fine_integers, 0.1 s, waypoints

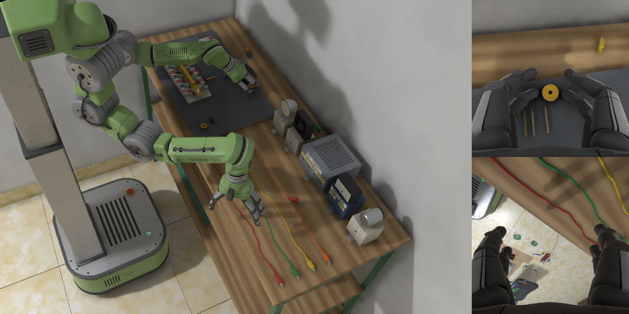R 331 -540 91, 0 -11 -99, 63 -77 9, 126, tips 18 -74 147, 18 74 147, -18 74 147, -18 -74 147. L 683 -23 40, 68 -12 -72, -17 -99 0, 39, tips 18 27 147, 18 -27 147, -18 -27 146, -18 27 146. Base. Camera -49 -1109 1206, 33 52 -78, 88 -47 6
33081,-53985,9138,28554,10217,-509,12610,1842,-7385,14667,1842,7365,14673,-1842,7365,14673,-1842,-7366,14673,68304,-2325,3981,28455,-2451,11485,3861,1843,2712,14657,1842,-2749,14658,-1842,-2711,14649,-1842,2711,14632,0,0,0

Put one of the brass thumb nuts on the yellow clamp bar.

33105,-53947,9108,28551,10241,-434,12610,1842,-7381,14668,1842,7362,14675,-1842,7362,14675,-1842,-7362,14675,68390,-2327,4062,28456,-2449,11480,2721,1843,2289,14657,1842,-2249,14658,-1842,-2273,14648,-1842,2311,14632,-22,8,0
